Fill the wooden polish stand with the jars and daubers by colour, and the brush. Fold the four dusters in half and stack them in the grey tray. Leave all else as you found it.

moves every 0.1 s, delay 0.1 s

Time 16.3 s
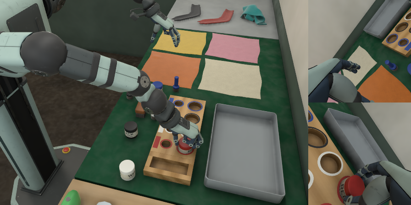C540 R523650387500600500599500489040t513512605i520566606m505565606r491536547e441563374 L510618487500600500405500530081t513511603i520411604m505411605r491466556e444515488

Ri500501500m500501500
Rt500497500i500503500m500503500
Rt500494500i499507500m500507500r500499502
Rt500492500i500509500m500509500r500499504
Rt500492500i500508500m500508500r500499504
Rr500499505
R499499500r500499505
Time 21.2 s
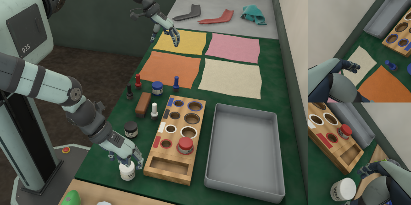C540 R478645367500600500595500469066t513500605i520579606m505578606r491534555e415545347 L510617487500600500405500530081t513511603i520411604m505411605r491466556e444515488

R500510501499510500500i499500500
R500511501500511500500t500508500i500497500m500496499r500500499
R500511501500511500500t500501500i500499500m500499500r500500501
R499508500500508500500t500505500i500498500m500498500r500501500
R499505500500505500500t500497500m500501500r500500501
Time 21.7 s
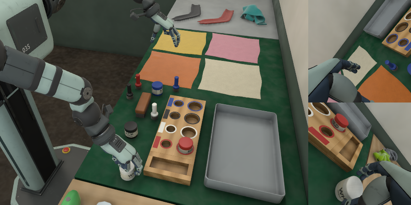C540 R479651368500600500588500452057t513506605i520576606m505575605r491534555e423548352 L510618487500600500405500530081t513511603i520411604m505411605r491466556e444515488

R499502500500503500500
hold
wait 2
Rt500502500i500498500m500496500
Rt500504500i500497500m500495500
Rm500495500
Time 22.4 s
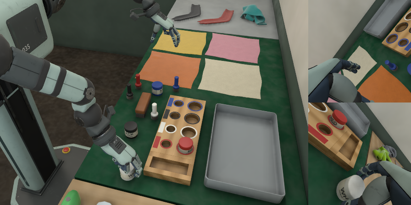C540 R478652367500600500586500449057t513504605i520574606m505574605r491534556e424550353 L510618487500600500405500530081t513511603i520411604m505411605r491466556e444515488

Rt500504500i500497500m500495500
Rt500504500i500497500m500495500
Ri500497500m500495500
Rt500503500i500496500m500495500
Rt500504500i500496500m500495500
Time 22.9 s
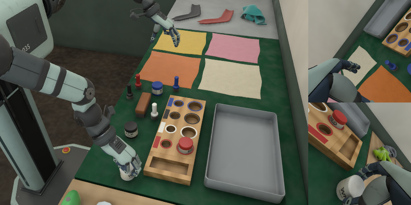C540 R478652367500600500586500449046t513510605i520570606m505566605r491534556e424550353 L510618487500600500405500530081t513511603i520411604m505411605r491466556e444515488

Ri500496500m501500500
Rt499504500i500495500m500501500
Rt499499500i500495500
Rt500501500i500499500m500499500
Rt501507499i500496499m500495499r500500499
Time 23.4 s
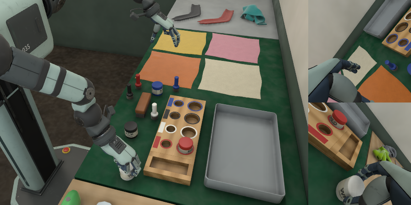C540 R479652367500600500586500449042t512511605i520565606m505566606r491534556e424550353 L510618487500600500405500530081t513511603i520411604m505411605r491466556e444515488

Rt501515498i499494499m500492498r500500497
Rt502519496i499491498m500491497
R499496501m500492498
R499491501t501518497i499490499m500491498r500500498e497497498
R499483500r500500498e494493497
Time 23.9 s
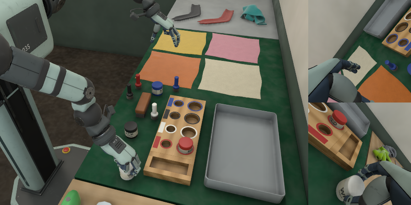C540 R478651367499600500586501449038t513514604i520564605m505564605r492534553e424549353 L510618487500600500405500530081t513511603i520411604m505411605r491466556e444515488

R499477500r500500498
R501470502
R504465504i499491498r500500498
R512468511500497500500
R525479520500492500500
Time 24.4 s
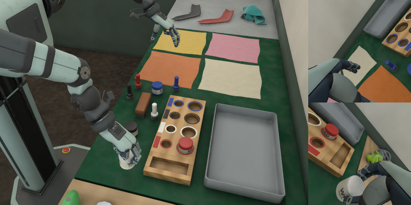C540 R480637368500600500586500449038t513513605i520564606m505563605r492534550e419541353 L510618487500600500405500530081t513511603i520411604m505411605r491466556e444515488

R535490526500489500500t501519496r500501498
R538496528500488500500
R538499529500488500500
R538499529500488499500
R537499529500488499500r500501499
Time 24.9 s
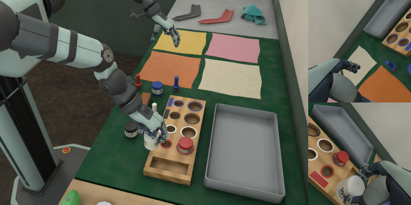C540 R499634382499600500595501468038t513513605i520564605m505564605r491535548e427541363 L510618487500600500405500530081t513511603i520411604m505411605r491466556e444515488

R537499529500488499500
R537499529500489500500
R537499529500489500500
R535502527500489499500
R530507523500490499500
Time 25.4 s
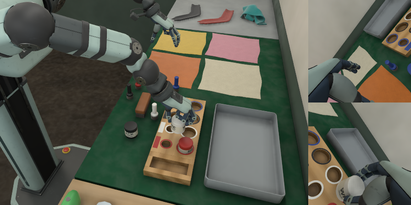C540 R521634399499600500600501491038t513513605i520564605m505564605r491536547e439551379 L510618487500600500405500530081t513511603i520411604m505411605r491466556e444515488

R521513516500493499500
R511518508
R503519503500499499500
R499514500
R498508499
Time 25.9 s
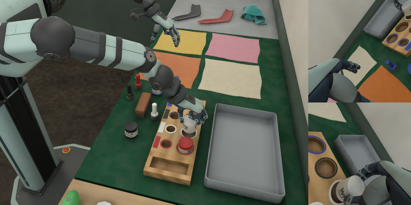C540 R528642404500600500600500497038t513513605i520564605m505564605r491536547e443559385 L510618487500600500405500530081t513511603i520411604m505411605r491466556e444515488

R498503499
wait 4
R498499499
hold
R498498499
hold
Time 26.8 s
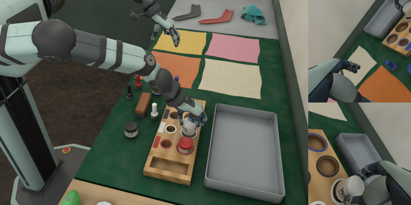C540 R528644403500600500600500497038t513513605i520564605m505564605r491536547e444561385 L510618487500600500405500530081t513511603i520411604m505411605r491466556e444515488

hold
R499501500
R499503501
R499505501
R499505500
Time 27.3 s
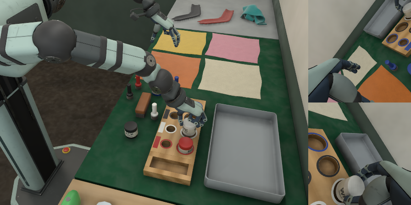C540 R528645403500600500600500497038t513513605i520564605m505564605r491536547e444562385 L510618487500600500405500530081t513511603i520411604m505411605r491466556e444515488

R498507499
R498508500
R498507500
R499506500
R499504499
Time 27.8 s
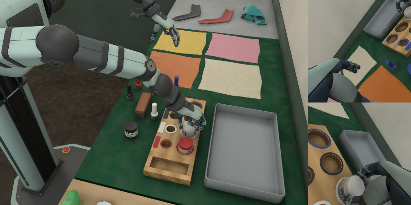C540 R528649403500600500600500497038t513513605i520564605m505564605r491536547e444564386 L510618487500600500405500530081t513511603i520411604m505411605r491466556e444515488

R498503499
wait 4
Rt501514498i499493499m500493499
Rt500505500i500498500m500498500
Rt500499500i500501500m500501500
hold
Ri500501500m500501500
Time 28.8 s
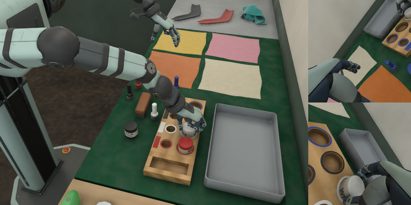C540 R528650403500600500600500497041t513512605i520565606m505565606r491536547e445565386 L510618487500600500405500530081t513511603i520411604m505411605r491466556e444515488

Rt500499500i500501500m500501500
Rt500497500i500503500m500503500
Rt500493500i500506500m500507500r500499502
Rt500492500i500509500m500509500r500499504
Rt500493500i500508500m500509500r500498505
Rr500499505
Rr500500505
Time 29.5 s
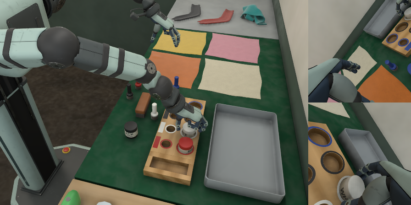C540 R528650403500600500600500497059t513503605i520575606m505575606r492534551e445565386 L510618487500600500405500530081t513511603i520411604m505411605r491466556e444515488

hold
Rr500500502
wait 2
R499494500
R498488500
R498482500e498493496
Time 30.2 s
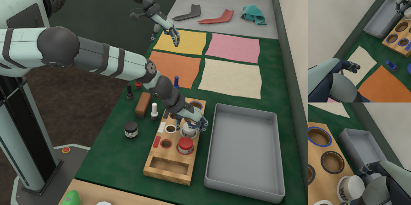C540 R528649403500600500600500497062t513502605i520576606m505577606r492534555e444565386 L510618487500600500405500530081t513511603i520411604m505411605r491466556e444515488

R497477500
R492473500
R484473501500501500500
R471482501500502500500
R460491503500502500500
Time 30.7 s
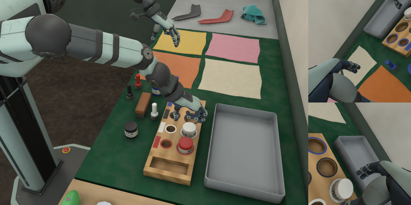C540 R525638404500600500600500497062t513502605i520576606m505577606r492534555e442555382 L510618487500600500405500530081t513511603i520411604m505411605r491466556e444515488

R454498503500502501500
R454499503501502501500
R454500503501502500500
R454499503500502500500
R454499503500502501500
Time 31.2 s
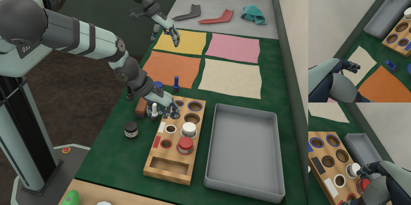C540 R502636405501600500600499493062t513502605i520576606m505577606r492534555e434544374 L510618487500600500405500530081t513511603i520411604m505411605r491466556e444515488

R456500504500503501500e492491493
R461504504
R468509502500502500500
R479514501
R489518501
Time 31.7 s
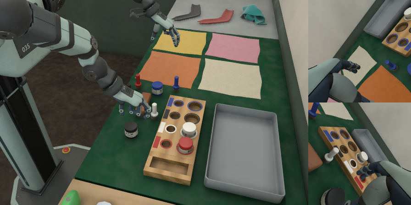C540 R481638407500600500599500489062t513502605i520576606m505577606r492534555e431539371 L510618487500600500405500530081t513511603i520411604m505411605r491466556e444515488

R496516501
R498511500
R499506500
hold
R499499500
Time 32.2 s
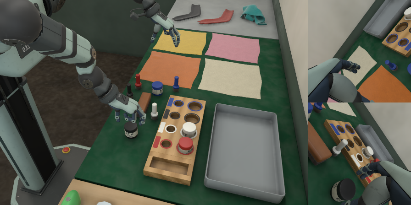C540 R479645407500600500599500488062t513502605i520576606m505577606r492534555e433543372 L510618487500600500405500530081t513511603i520411604m505411605r491466556e444515488

hold
hold
R499502500
R499505500
R499509500
R499511500
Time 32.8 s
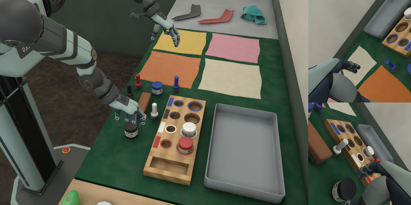C540 R479646407500600500599500488062t513502605i520576606m505577606r492534555e434544372 L510618487500600500405500530081t513511603i520411604m505411605r491466556e444515488

R499512500
R499511500499500500500
R499508500
R499505500
hold
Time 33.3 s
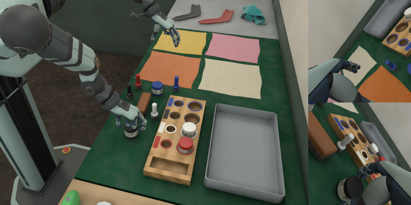C540 R479651407500600499599500488062t513502605i520576606m505577606r492534555e436548373 L510618487500600500405500530081t513511603i520411604m505411605r491466556e444515488

hold
hold
Rt500503500i500498500m500497500
Rt500504500i500496500m500495500
Rt500504500
Rt500504500i500496500m500495500
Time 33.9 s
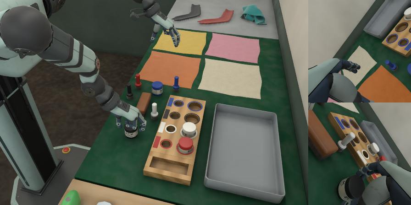C540 R479652407500600499599500488057t513504605i520574606m505574606r492534555e437549373 L510618487500600500405500530081t513511603i520411604m505411605r491466556e444515488

R499500500t500504500i500496500m500495500
Rt500504500i500496500m500495500
Rt499504500i500496500m500495500
Rt499504500i500496500m500494500
Rt500504500i500495500m500494500
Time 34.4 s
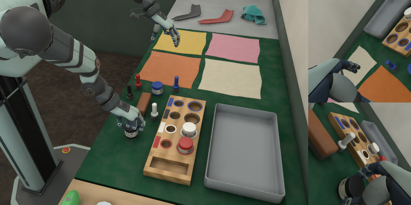C540 R479652407500600499599500488044t513510605i520567606m505566606r492534555e437549373 L510618487500600500405500530081t513511603i520411604m505411605r491466556e444515488

R499499500t500504500i500495500m500500499
Rt500499500i500494500
Rt500502500i500498500m500497499
Rt501509499i499496499m500493499r500500499
Rt501517497i499494498m500490498r500500497
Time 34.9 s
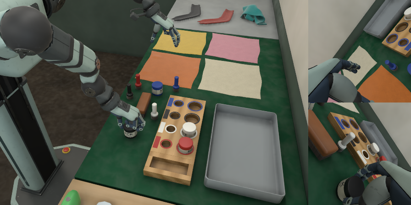C540 R479652407500600499599500488041t512510605i520564606m505564605r492534555e437549373 L510618487500600500405500530081t513511603i520411604m505411605r491466556e444515488

Rt501519497i499492498m500491498
Rt501516498
Rr500500498
Rr500500498
Rr500500498
R499497500
R499492500t501516497r500500498
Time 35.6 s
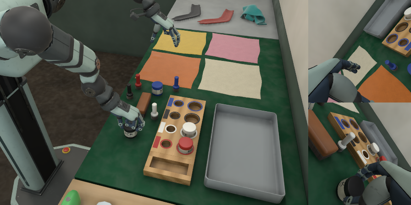C540 R479652407500600499599500488038t513512605i520563605m505563605r492534551e437549373 L510618487500600500405500530081t513511603i520411604m505411605r491466556e444515488

R499485500
R498478500
R500472500r500501498
R502467500t501518497i499491499m500491498e487481495
R511469503500499500500
